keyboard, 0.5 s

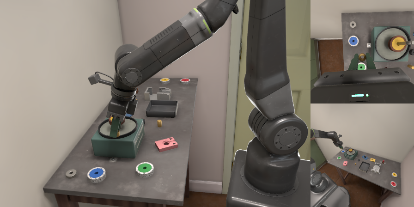R -150 403 656, -31 95 5, 12 -1 99, 22. Base. Camera 1447, -3 44 90, 100 7 0

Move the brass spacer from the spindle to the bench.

> d7 f92 s53 q8 x10
